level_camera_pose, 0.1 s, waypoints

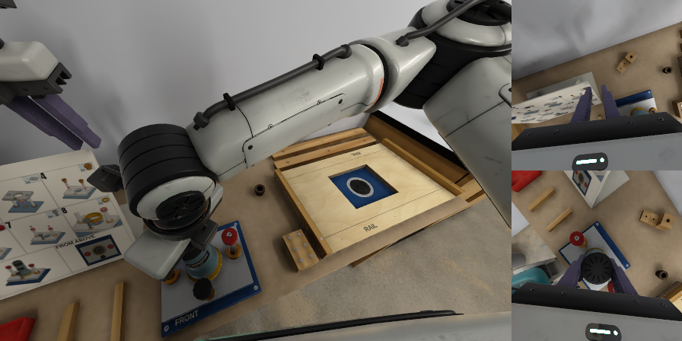R -132 354 123, -23 97 11, 41 0 91, 58. L -350 213 281, -4 98 21, 98 0 19, 23. Base. Head -6 47. Camera 514, 0 73 68, 100 0 0
R467588281477597511541500591058 L412553320496598521598500519023 B500500500 E500500

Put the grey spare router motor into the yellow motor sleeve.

R467590281477597510541500591048 L413553320496598521598500518023 E498497
